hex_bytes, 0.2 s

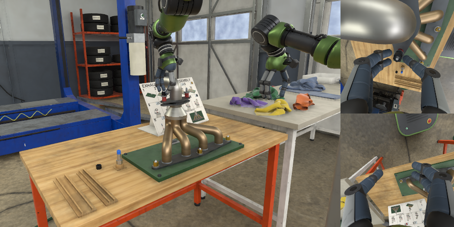R 384 171 921, 0 100 0, -88 -1 -47, 62, tips 0 -40 145, 12 39 146, -12 39 147. L -27 170 1054, -12 98 16, 60 20 -78, 23, tips 0 21 145, 12 -20 147, -12 -20 147. Base. Camera 453, 0 25 97, 100 1 0

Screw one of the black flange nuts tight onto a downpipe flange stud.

80080080080080080081480080080080080080080080080081080782F78573C349D07800800800800800800800800800800800800
